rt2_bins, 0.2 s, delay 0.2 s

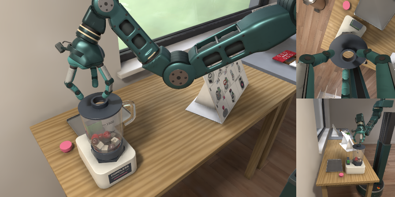R 420 413 359, -1 0 -100, -9 -100 0, 63, tips 0 -39 153, 34 20 152, -35 20 152. Base. Camera -125 643 742, 63 -50 -59, -63 -77 -2

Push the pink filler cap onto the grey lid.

0 128 128 128 128 128 128 147 128 128 128 128 128 128 128 128 128 135 128 128
